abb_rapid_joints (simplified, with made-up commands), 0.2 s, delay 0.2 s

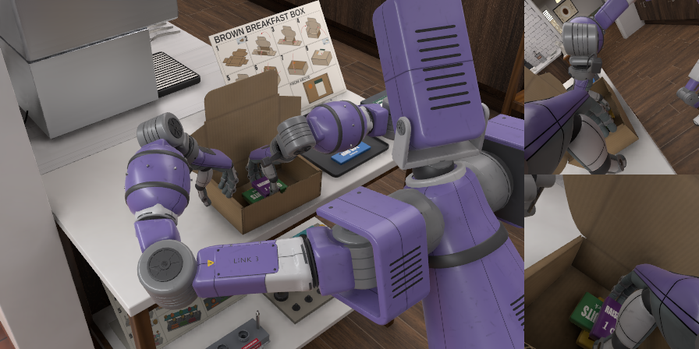R joints 111 14 -80 102 44 -95 82, 533 61 905, 0 0 -100, 100 0 0, 59, tips 15 8 124, 21 82 125, 4 82 125, -13 82 122. L joints 106 61 -56 98 115 -89 -51, 475 225 992, 0 0 -100, 0 100 0, 36, tips 15 -21 124, 21 -72 125, 4 -73 125, -12 -73 121. Torso joints 352. Base. Camera -370 709 1783, 65 -46 -60, -59 -81 -2
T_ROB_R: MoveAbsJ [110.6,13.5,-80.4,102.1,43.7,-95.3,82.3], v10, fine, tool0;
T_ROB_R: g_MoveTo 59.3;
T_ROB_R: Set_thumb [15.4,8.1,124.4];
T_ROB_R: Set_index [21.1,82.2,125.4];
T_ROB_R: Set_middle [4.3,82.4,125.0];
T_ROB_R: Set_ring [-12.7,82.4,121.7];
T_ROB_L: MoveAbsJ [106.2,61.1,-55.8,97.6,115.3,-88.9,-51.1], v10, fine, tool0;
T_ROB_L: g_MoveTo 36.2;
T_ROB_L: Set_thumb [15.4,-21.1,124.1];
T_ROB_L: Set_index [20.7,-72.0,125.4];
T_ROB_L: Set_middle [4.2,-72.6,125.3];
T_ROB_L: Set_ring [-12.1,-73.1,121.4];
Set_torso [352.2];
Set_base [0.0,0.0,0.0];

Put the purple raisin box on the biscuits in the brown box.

T_ROB_R: g_MoveTo 64.5;
T_ROB_R: Set_thumb [15.4,5.0,124.4];
T_ROB_R: Set_index [21.1,85.1,125.5];
T_ROB_R: Set_middle [4.3,85.7,125.1];
T_ROB_R: Set_ring [-12.8,85.4,121.7];
T_ROB_L: g_MoveTo 36.4;
T_ROB_L: Set_thumb [15.5,-20.8,124.1];
T_ROB_L: Set_index [20.7,-72.1,125.4];
T_ROB_L: Set_middle [4.1,-72.6,125.3];
T_ROB_L: Set_ring [-12.1,-73.0,121.3];
Set_base [0.0,-0.1,0.0];
